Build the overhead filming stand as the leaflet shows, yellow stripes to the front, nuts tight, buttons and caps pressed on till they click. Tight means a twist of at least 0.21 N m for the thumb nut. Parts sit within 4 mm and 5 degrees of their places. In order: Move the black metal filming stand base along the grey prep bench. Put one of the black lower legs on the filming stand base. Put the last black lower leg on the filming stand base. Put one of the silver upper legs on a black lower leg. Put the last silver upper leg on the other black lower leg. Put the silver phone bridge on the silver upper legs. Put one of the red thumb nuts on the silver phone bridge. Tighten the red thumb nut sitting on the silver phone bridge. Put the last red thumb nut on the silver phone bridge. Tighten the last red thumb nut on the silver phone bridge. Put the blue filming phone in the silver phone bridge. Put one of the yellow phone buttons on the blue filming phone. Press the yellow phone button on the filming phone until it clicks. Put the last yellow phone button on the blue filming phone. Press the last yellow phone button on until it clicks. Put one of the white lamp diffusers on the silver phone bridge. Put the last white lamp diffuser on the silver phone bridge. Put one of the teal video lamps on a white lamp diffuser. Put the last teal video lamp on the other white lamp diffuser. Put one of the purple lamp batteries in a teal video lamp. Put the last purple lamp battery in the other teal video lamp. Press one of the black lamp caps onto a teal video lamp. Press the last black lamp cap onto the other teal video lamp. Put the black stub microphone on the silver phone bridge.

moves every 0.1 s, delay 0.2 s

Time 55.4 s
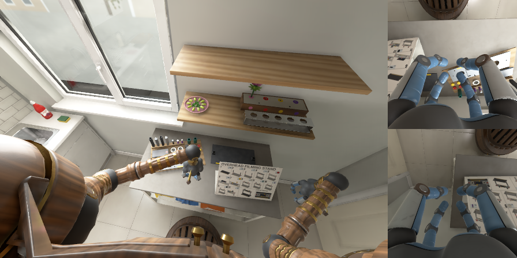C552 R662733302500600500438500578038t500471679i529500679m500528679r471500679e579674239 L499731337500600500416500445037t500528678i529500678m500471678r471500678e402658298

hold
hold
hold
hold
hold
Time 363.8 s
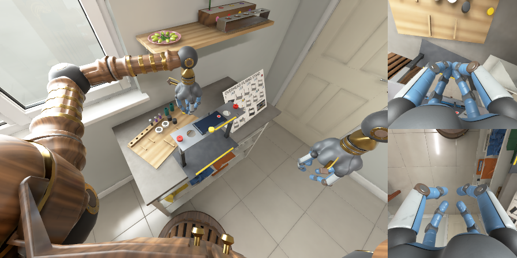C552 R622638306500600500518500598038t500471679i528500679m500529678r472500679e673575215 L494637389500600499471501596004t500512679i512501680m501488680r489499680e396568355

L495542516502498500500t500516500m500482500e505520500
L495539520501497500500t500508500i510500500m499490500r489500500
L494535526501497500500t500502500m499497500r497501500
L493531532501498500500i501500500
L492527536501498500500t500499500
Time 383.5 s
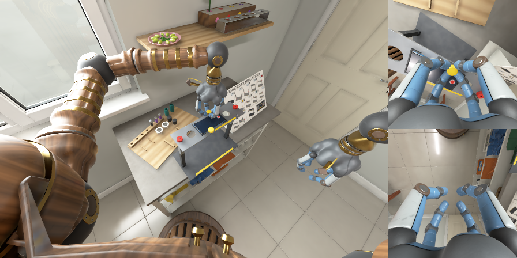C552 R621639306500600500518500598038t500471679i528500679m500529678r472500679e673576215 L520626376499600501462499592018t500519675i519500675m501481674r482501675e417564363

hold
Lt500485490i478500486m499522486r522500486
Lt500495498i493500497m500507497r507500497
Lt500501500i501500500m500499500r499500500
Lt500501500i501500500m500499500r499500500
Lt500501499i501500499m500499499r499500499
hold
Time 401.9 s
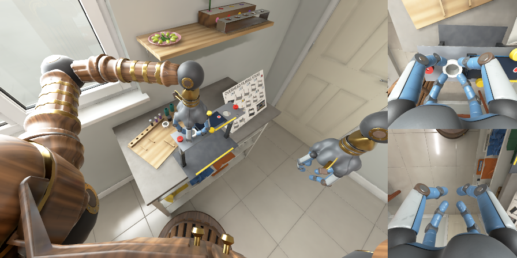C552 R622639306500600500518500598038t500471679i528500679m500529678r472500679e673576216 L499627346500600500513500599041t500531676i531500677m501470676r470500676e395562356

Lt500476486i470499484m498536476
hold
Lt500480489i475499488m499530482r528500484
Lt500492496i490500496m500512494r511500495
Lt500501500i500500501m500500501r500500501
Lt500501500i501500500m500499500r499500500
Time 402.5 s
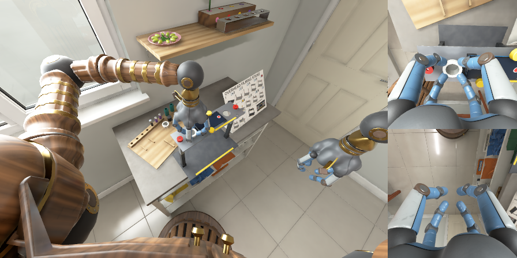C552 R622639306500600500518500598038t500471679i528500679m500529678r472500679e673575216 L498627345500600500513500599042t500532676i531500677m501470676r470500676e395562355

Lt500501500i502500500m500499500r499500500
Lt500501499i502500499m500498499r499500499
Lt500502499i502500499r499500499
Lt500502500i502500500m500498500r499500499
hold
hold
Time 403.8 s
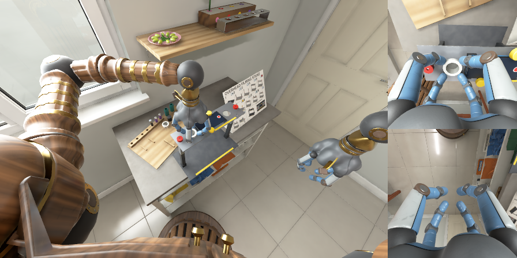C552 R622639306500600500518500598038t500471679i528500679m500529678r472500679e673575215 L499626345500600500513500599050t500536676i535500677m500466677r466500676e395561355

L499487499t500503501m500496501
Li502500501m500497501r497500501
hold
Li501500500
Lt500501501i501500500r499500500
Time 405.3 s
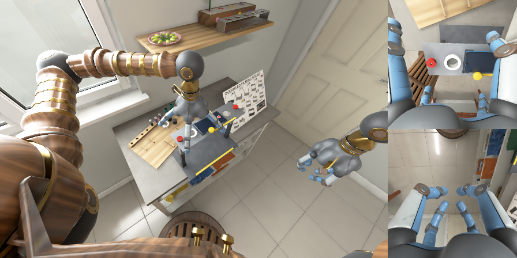C552 R622639306500600500518500598038t500471679i528500679m500529678r472500679e673575216 L498620345500600500513500599196t500611679i642500661m500391679r359500662e395558355

L495497505502500501500t500487500m500507500
L490493511504499502500t500487500m500511500
L484490519506498504500t500490500m500511500
L480487525509496506500t500494500m500510499e493476495
L477487528511493507500t500495500m500510500
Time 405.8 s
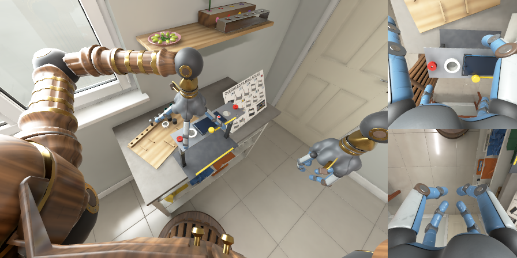C552 R622639306500600500518500598038t500471679i528500679m500529678r472500679e673575216 L495618351496600505512495599176t500597679i643500660m500402679r354500658e393555354

L476488529513491507500t500496500m500511500
L477491529515490507500t500494500m500512500e499461492
L477495529515489507500t500493500m500511500e502456491
L477499528515489505500t500492500m500511500e503472493
L478504527515489504500t500492500m500511500e501488497
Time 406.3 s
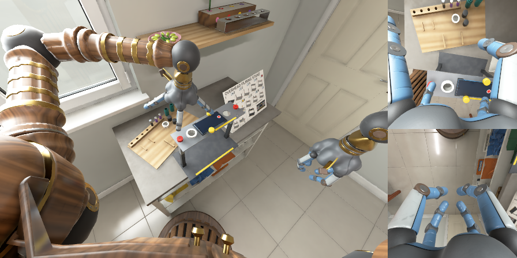C552 R622639306500600500518500598038t500471679i528500679m500529678r472500679e673576215 L483613366483595525499475597153t500589679i643500660m500417679r354500658e392541351

L478511526515489503500t500493500m500512500
L480519525515488502500t500493500m500512500
L482525522515488501500t500492500m500512500
L483530520515488500500t500492500m500512500
L483535519514487497500t500491500m500512500
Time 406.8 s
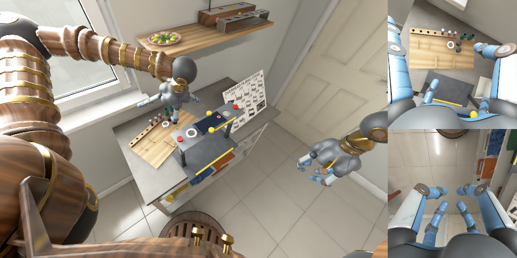C552 R622639306500600500518500598038t500471679i528500679m500529678r472500679e673576216 L472618382469585543480450584124t500577679i643500660m500434679r354500658e392534349

L484539519512487495500t500489500m500512500
L483543520509486492500t500488500m500513500e492534502
L483545520505486490500t500488500m500513500e486536498
L484543519501487488500t500488500m500512500e482537494
L485541518497489486500t500487500m500506500e477534489
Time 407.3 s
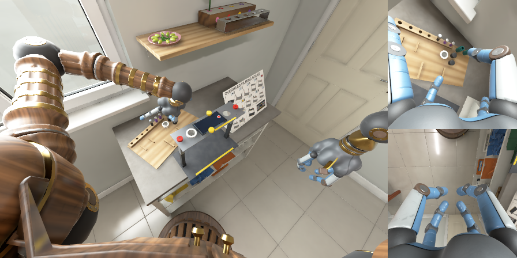C552 R622638306500600500518500598038t500471679i528500679m500529678r472500679e673575215 L462641395463578550453438563085t500559679i643500660m500454679r354500658e389552352

L486538516493490486500t500487500m500505500e476538486
L486534515491491486500t500487500e475541483
L488531514489493486500t500495498i502500498m500511496r501500501e480537484
L489528513488495487500t500498500i503500497m500501500r500500499e486529487
L489527512486496487500t500498500i504500496e491524490
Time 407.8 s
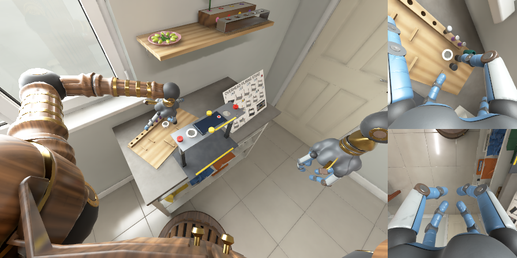C552 R622639306500600500518500598038t500471679i528500679m500529678r472500679e673575215 L455661404476591533429460558057t500540679i643500660m500464679r354500658e378571344

L490526513486497487500
L490525512486499488500r497500497
L491525510486500489500r497500497
L493524507490500492500r497500497
L496523504495500496500
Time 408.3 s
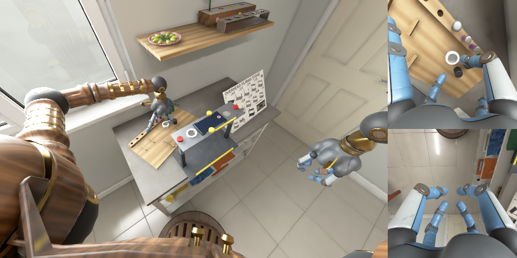C552 R622639306500600500518500598038t500471679i528500679m500529678r472500679e674576215 L451676410496600505421494561056t500538679i643500660m500463679r359500662e376584340

L498518501r497500497
L499512499500500500500r497500497
L499505499r497500497
Lr496500497
hold
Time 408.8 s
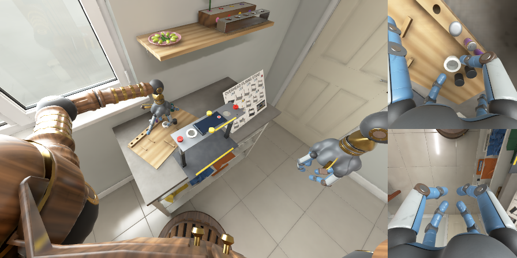C552 R622639306500600500518500598038t500471679i528500679m500529678r472500679e673576215 L450685411500600500421500561056t500538679i643500660m500463679r362500665e377590340

hold
Lr495500496
Lr495500496
L500499499
L501499499
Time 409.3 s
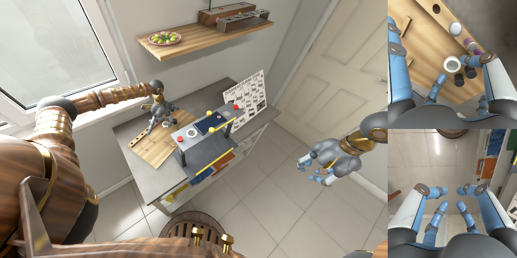C552 R622639306500600500518500598038t500471679i528500679m500529678r472500679e673576215 L450685411500600500421500561056t500538679i643500660m500463679r356500660e377590340

Lr498500498
hold
hold
L499503499r497500497
L499507499e503502502
L500510499500500499500e504504502
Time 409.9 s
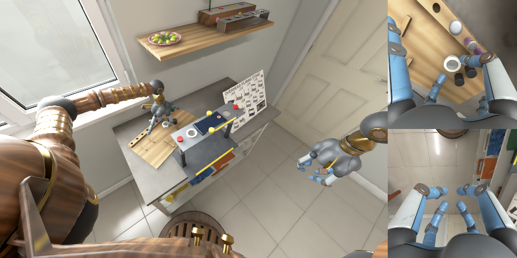C552 R622639306500600500518500598038t500471679i528500679m500529678r472500679e673576215 L450686411500600500421499561056t500538679i643500660m500463679r356500660e378590340

L500510499
L499508499
L499505499
L499502499
hold
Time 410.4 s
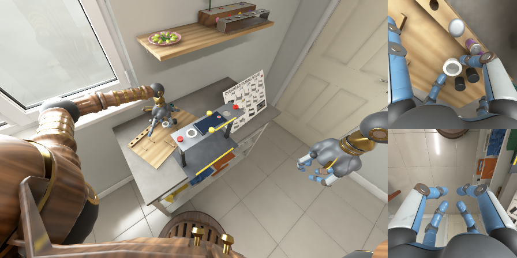C552 R622639306500600500518500598038t500471679i528500679m500529678r472500679e673576215 L450690411500600500421500561056t500538679i643500660m500463679r356500660e378592340

Lt500497500i503500497m500504500r498500498
L500500499t500495500m500505500
Lt500495500
Lt500497499i503500497m500505498
L499498499t500494497i500499500m500511495r501500500
L499496499i495500504r506500505
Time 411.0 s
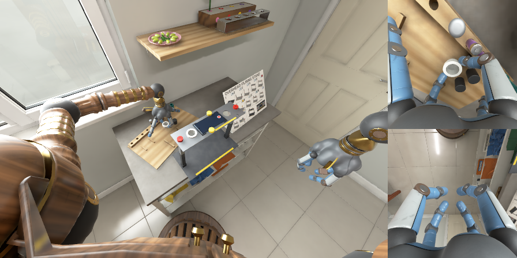C552 R622639306500600500518500598038t500471679i528500679m500529678r472500679e673576215 L450691411500600500421500561048t500534679i642500661m500467679r357500661e378593340

L499492499i493500506r508500506
L499488499t500492497i493500505m500512495r506500505
L499486499t500491496i495500504m500514494r505500503
L500485499i496500503r502500501
L500486499t500491496i494500504r502500501
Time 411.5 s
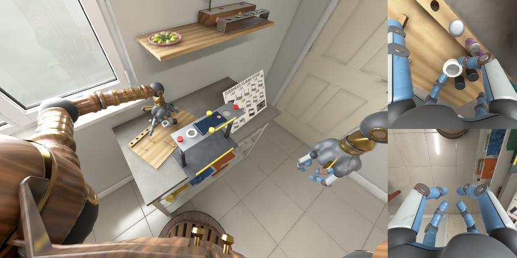C552 R622639306500600500518500598038t500471679i528500679m500529678r472500679e673576215 L450687411500600500421500561045t500533678i633500668m500469678r368500669e377590340

L500492499i497500502m500513495r506500503
L499497500
Li499500500r506500504
Lm501512495r507500503
L500499498t500493497i498500501m501511495r505500503
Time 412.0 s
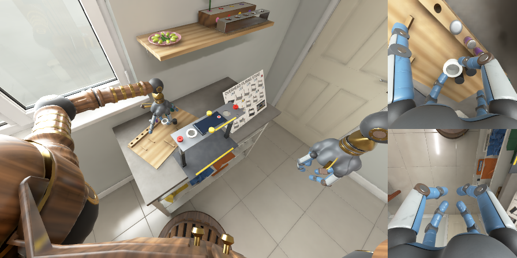C552 R622639306500600500518500598038t500471679i528500679m500529678r472500679e673576215 L450683411500600500421500561044t500533678i628500672m500469678r375500673e377589340

L505495494i495500503r502500501
L511490490i494500503m500510496r503500501e503494504
L519484484i496500502r502500500e504490506
L526478480500499500500
L531474476500498500500i497500501m501510496r502500501
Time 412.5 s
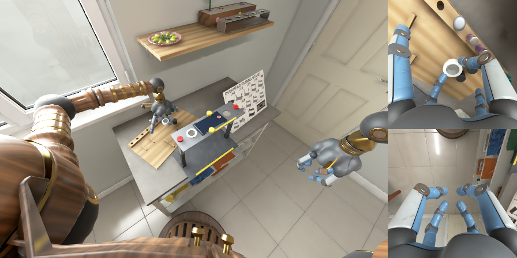C552 R622639306500600500518500598038t500471679i528500679m500529678r472500679e674576215 L454680408500600500421500561045t500533678i622500675m500469678r382500676e377586341

L534471474
L534470475499498500500i497500501
L534469477499498500500t500494497i497500501m500509496e516486514
L532468481499498500500e516484514
L530467485499497500500e517484514
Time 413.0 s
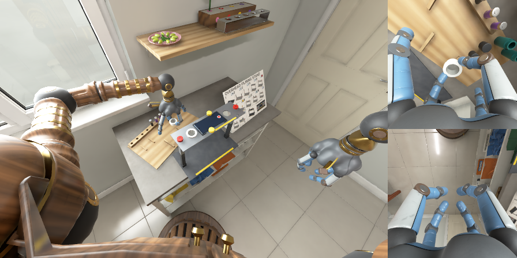C552 R622639306500600500518500598038t500471679i528500679m500529678r472500679e673575215 L471665396500600501419499558045t500533678i618500676m500469678r384500677e382580346

L529464490499497499500t500493497m501510495
L527461495499498500500t500492497m501512495
L527460500499498500500t500491497m501513495
L528460504500497500500t500490496m500514494e526479515
L530461505500497500500e529479515
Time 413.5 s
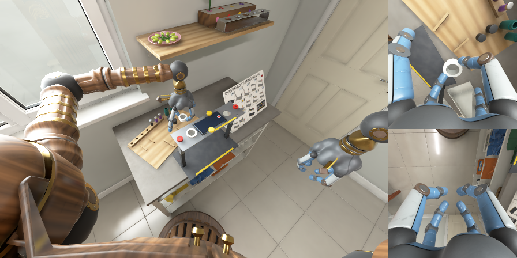C552 R622638306500600500518500598038t500471679i528500679m500529678r472500679e673575215 L488645390500600500416499554045t500533678i616500677m501469678r384500677e392571353

L532463504500498499500t500492497m500512495e531481515
L534466501500498499500t500493497m500511495e532483513
L536469499500497500500m500510496e536484513
L538472496t500494497m500509496e538486512
L540475493500498500500e538485510
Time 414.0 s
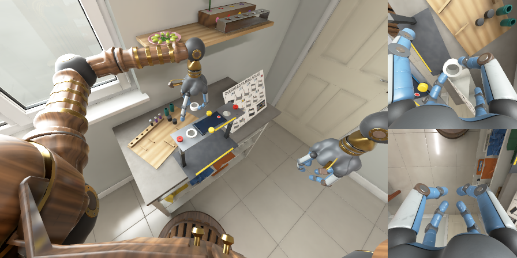C552 R622639306500600500518500598038t500471679i528500679m500529678r472500679e673575215 L506626393500600500413500550045t500533678i616500677m500469678r384500677e409560361

L540480488
L540483484500498499500t500493497m501509496
L540489480t500492497m501511496e538494506
L540493478m501511495e539495505
L534498480e533498503
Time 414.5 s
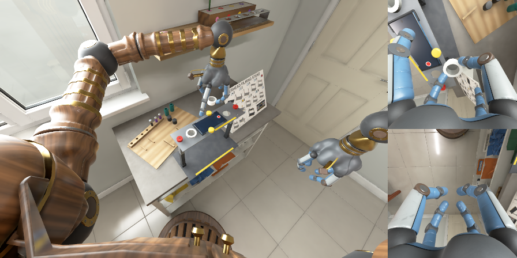C552 R621639306500600500519500598038t500471679i528500679m500529678r472500679e673575215 L526615388500600500412500547045t500533678i616500677m500469678r384500677e425554365

L526504484
L515509490
L506512495
L500512498m500510496
L498509498
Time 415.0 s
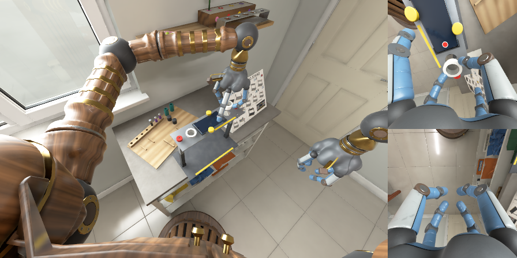C552 R621638306500600500519500598038t500471679i528500679m500529678r472500679e673575216 L543616379500600500411500546045t500533678i616500677m501469678r384500677e440554366

L498504498
L499501499
hold
Lt500493497
Lm500509496
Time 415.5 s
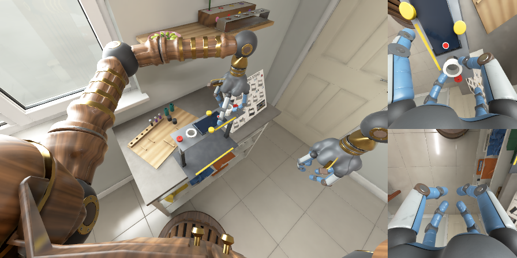C552 R621638306500600500518500598038t500471679i528500679m500529678r472500679e673575215 L544620379500600500411500546045t500533678i616500677m500469678r384500677e440556366

hold
L497499499
hold
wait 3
L498502499
L498504499
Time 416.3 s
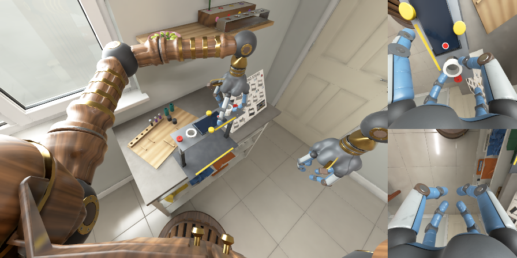C552 R621638306500600500518500598038t500471679i528500679m500529678r472500679e673575215 L543620379500600500411500546045t500533678i616500677m500469678r384500677e439556366

L498504498
L499504498
L499504499
L499504499
L498504499
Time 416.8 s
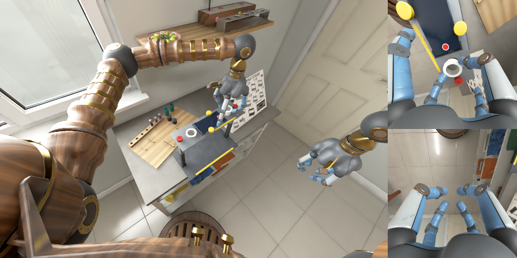C552 R621638306500600500518500598038t500471679i528500679m500529678r472500679e673575215 L543622379500600500411500546045t500533678i616500677m500469678r384500677e439558366

L498504499
L498504499
L499504499
L499504499
L498504499e502498500
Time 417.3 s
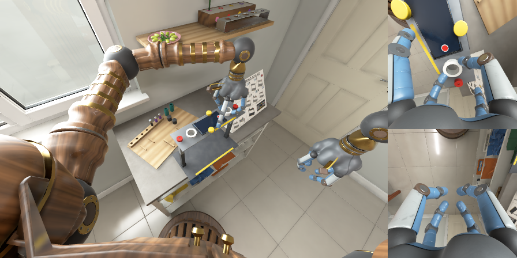C552 R621638306500600500518500598038t500471679i528500679m500529678r472500679e673575215 L543625379500600500411500546045t500533678i616500677m500469678r384500677e439560367

L498504499e501498500
L499504499e502502500
L499504498e503505501
L498499499t500492497m501512496e501500500
Lt500491496m501513495e502499500
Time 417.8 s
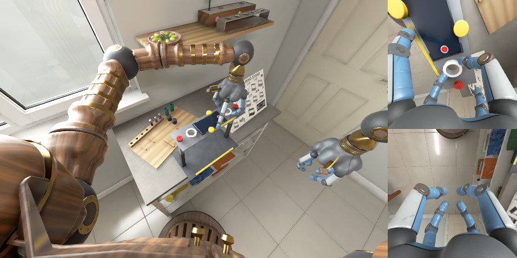C552 R621638306500600500518500598038t500471679i528500679m500529678r472500679e673575216 L543627379500600500411500546045t500533678i616500677m500468678r384500677e439560367

hold
hold
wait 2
Lt500493497m500511496
Lt500497499m500504499
Lt500501500m500499500
